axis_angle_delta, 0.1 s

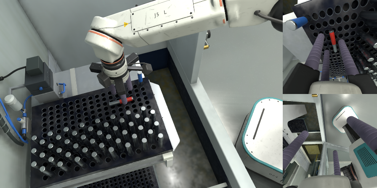R 430 63 291, 0 0 -100, 0 -100 0, 116. L 716 588 55, 0 0 -100, -70 71 0, 47. Camera 413 882 660, 34 -44 -83, -86 -50 -9

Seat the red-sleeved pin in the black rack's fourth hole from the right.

right position: 0.0 0.0 0.0; rotation: 0.76 -0.64 0.09 0.1
left position: -0.1 0.1 -0.2; rotation: -0.04 0.04 1.00 0.3
